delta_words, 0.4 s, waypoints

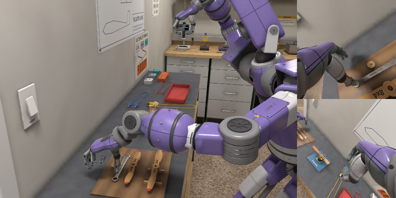R 165 165 1304, 0 100 0, -99 0 -12, 11, tips 18 28 106, 18 66 108, 6 44 74, -10 40 66. L -145 527 772, -8 100 2, 97 9 -22, 75, tips 15 -2 125, 23 -92 126, 6 -92 125, -10 -40 66. Base. Camera 583, 0 35 94, 100 -1 0

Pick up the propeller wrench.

R right 0 close 1t500500500i500500499m500500500r500500500 L left 4 down 3 near 1 tipleft 1 open 1t500500500i500500500m501500500r500500500 B500500500
